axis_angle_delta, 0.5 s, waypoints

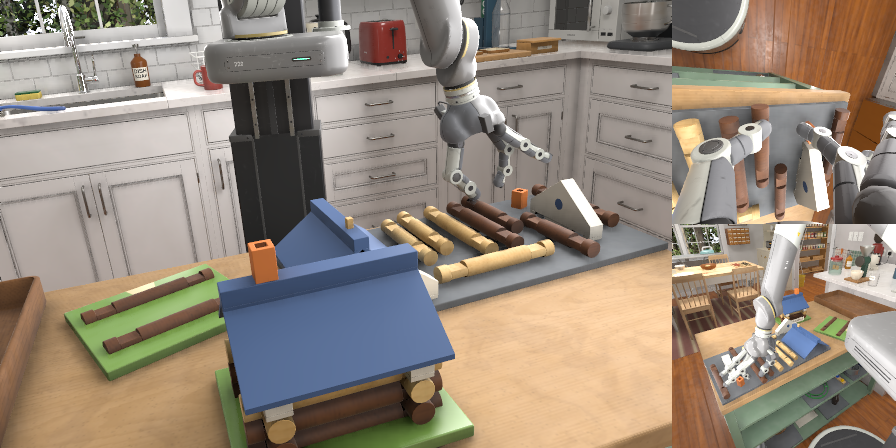R 304 428 63, -9 27 -96, -31 90 29, 34, tips 0 -29 176, 30 124 157, 0 27 178, -30 119 162. Base. Camera 1346 147 410, -93 -1 -36, 2 100 -7

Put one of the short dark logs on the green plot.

position: -1.4 -1.0 1.0; rotation: -0.98 -0.21 -0.05 1.8; gripper: 3.4; index: 0.0 0.0 0.0; middle: 0.0 0.0 0.0; ring: 0.0 0.6 -0.6
base: 0.0 0.0 0.0
